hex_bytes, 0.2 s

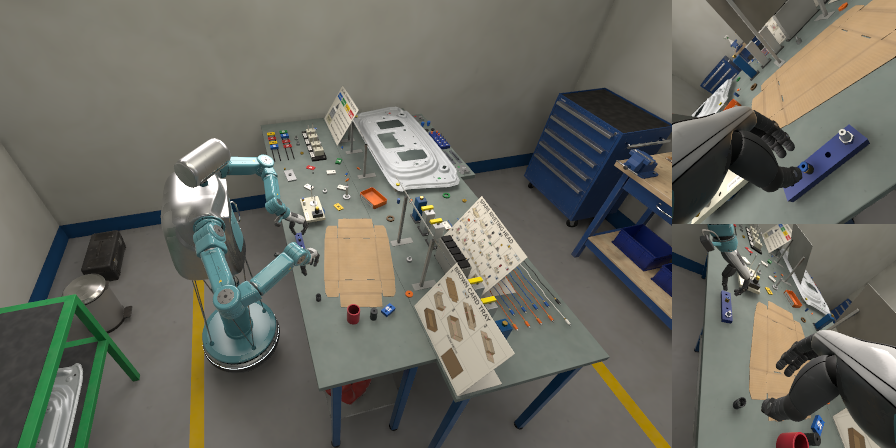R -110 1217 1014, -1 100 -1, 50 1 87, 45, tips 15 17 125, 24 76 125, 6 77 125. L -193 1385 1397, 0 100 -1, -97 0 -25, 24, tips 15 -27 124, 24 -66 126, 7 -66 125. Base. Camera 1466, 0 69 73, 100 0 0

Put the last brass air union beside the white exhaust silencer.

8008008008008008008708008008008008008008008008008018008A6800800800C05800800800800800800800800800800800800
